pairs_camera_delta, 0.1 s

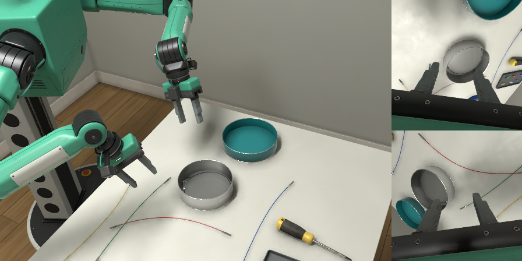R -140 120 1112, 51 60 61, -81 57 12, 55. L -16 -35 1266, 26 92 31, 75 1 -66, 59. Camera 1706, -9 -77 -64

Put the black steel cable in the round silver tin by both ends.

R: position x=-16 y=+11 z=+2 rotation rx=-7.9 ry=-8.2 rz=-9.9 | L: position x=+0 y=+0 z=+0
